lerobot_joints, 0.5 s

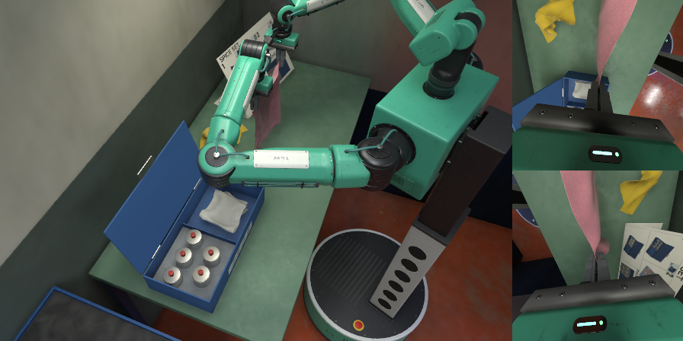R joints 114 18 -110 86 -66 80 -48, 619 -41 1207, 0 0 -100, 94 33 0, 2. L joints 90 44 -75 110 -85 104 -4, 537 196 1206, 0 0 -100, -94 -34 0, 2. Torso joints 761. Base. Camera -140 946 2135, 42 -46 -78, -75 -66 -1
{"right_j1.pos": 114.3, "right_j2.pos": 18.1, "right_j3.pos": -110.4, "right_j4.pos": 86.1, "right_j5.pos": -65.8, "right_j6.pos": 80.0, "right_j7.pos": -47.8, "right_grip.pos": 2, "left_j1.pos": 89.8, "left_j2.pos": 44.2, "left_j3.pos": -74.9, "left_j4.pos": 110.1, "left_j5.pos": -85.0, "left_j6.pos": 104.2, "left_j7.pos": -3.6, "left_grip.pos": 2, "t1.pos": 761.4, "forward.pos": 0.0, "left.pos": 0.0, "turn_left.pos": 0.0}

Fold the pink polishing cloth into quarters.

{"right_j1.pos": 113.4, "right_j2.pos": 17.0, "right_j3.pos": -110.5, "right_j4.pos": 83.5, "right_j5.pos": -65.9, "right_j6.pos": 80.2, "right_j7.pos": -49.3, "right_grip.pos": 0, "left_j1.pos": 91.7, "left_j2.pos": 44.8, "left_j3.pos": -78.0, "left_j4.pos": 108.5, "left_j5.pos": -84.7, "left_j6.pos": 102.3, "left_j7.pos": -5.7, "left_grip.pos": 0, "t1.pos": 763.3, "forward.pos": 0.0, "left.pos": 0.0, "turn_left.pos": 0.0}
